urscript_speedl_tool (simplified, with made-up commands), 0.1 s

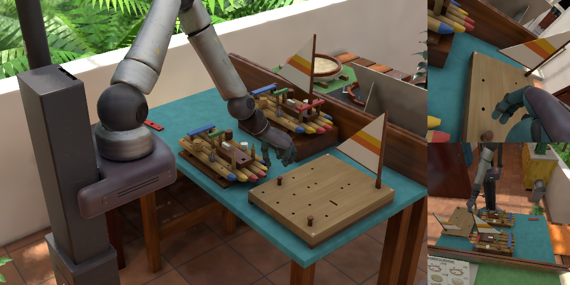R 165 865 1354, -1 100 1, 99 1 16, 33, tips 15 23 124, 23 70 125, 6 71 125, -10 40 66, -22 39 59. Base. Camera 986, -1 50 86, 100 3 0

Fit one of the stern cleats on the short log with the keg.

speedl(in_tool([-0.002, 0.002, 0.110, 0.00, 0.00, 0.00]), a=5)
rq_move(167)
set_thumb([0.000, 0.000, 0.000])
set_index([0.000, 0.000, 0.000])
set_middle([0.000, 0.000, 0.000])
set_ring([0.000, 0.000, 0.000])
set_little([0.000, 0.000, 0.000])
set_base([0.000, 0.000, 0.00])
